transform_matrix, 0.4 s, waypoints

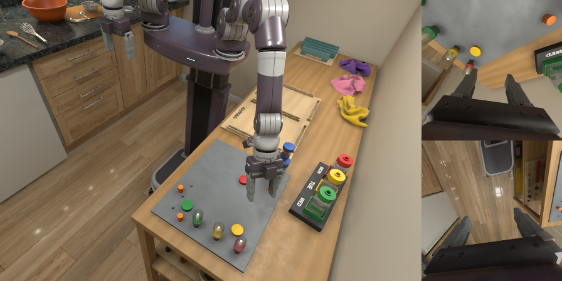R 326 -127 1196, 0 0 -100, 0 100 0, 94. L 461 552 1017, 26 27 -93, -71 70 0, 62. Base. Camera 940 590 1641, -65 -31 -69, -52 85 10
right matrix: -1.000 0.000 -0.001 0.326 0.000 1.000 -0.002 -0.127 0.001 -0.002 -1.000 1.196; gripper: 0.094
left matrix: -0.649 -0.714 0.264 0.461 -0.659 0.700 0.274 0.552 -0.380 0.004 -0.925 1.017; gripper: 0.062
base: 0.000 0.000 0.000

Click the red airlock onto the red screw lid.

right matrix: -1.000 0.000 -0.003 0.326 0.000 1.000 -0.001 -0.127 0.003 -0.001 -1.000 1.196
left matrix: -0.464 -0.848 0.256 0.592 -0.749 0.530 0.397 0.574 -0.472 -0.007 -0.881 0.976
